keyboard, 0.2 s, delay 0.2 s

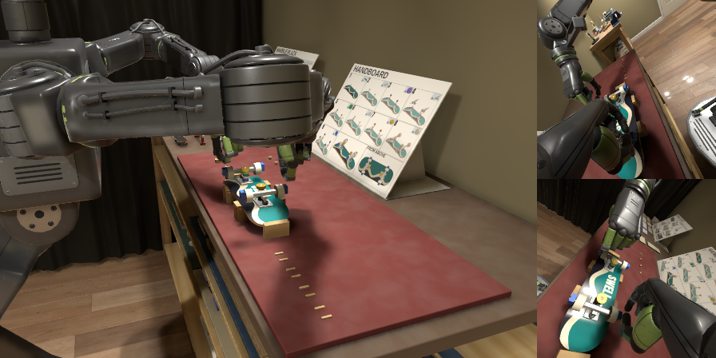R 34 328 843, -1 100 0, -14 0 99, 0, tips 17 37 106, 19 55 107, 7 44 66, -10 42 58, -22 41 53. L -104 327 948, 0 100 0, -54 0 84, 0, tips 18 -37 106, 20 -54 107, 7 -44 65, -10 -42 57, -22 -42 53. Base. Camera 425, 0 36 93, 100 1 0

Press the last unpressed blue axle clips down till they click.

R> r22 s36 e5 z28 thumb 0 -1 0 middle 0 0 1 ring 0 0 3 little 0 0 1 L> d1 r22 w36 q5 z28 thumb -1 2 0 index -1 -2 0 middle 0 -1 1 ring 0 0 1 little 0 0 1
